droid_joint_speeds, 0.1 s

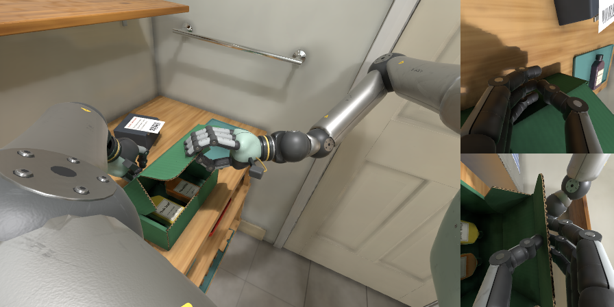R joints 73 71 -119 132 38 -12 60, 529 -133 213, 78 63 -5, 7 -1 100, 0, tips 0 1 140, 23 19 146, 0 15 146, -23 12 147. L joints 92 -6 -130 43 -21 37 -108, 708 -138 74, 10 -56 -82, -15 -83 54, 0, tips 0 8 145, 23 -4 146, 0 -7 147, -23 -4 147. Torso joints 706. Base. Camera 327 171 522, 28 -72 -63, -88 -45 13

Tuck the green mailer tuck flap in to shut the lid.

[-0.25, -0.24, 0.01, -0.36, 0.27, 0.22, -0.07, 1.00, 0.000, 0.000, 0.000, 0.000, 0.000, 0.000, 0.000, 0.000, 0.000, 0.000, 0.000, 0.000, 0.00, -0.01, -0.01, -0.01, -0.01, 0.00, 0.00, 1.00, 0.000, 0.000, 0.000, 0.000, 0.000, 0.000, 0.000, 0.000, 0.000, 0.000, 0.000, 0.000, 0.001, 0.000, 0.000, 0.00]
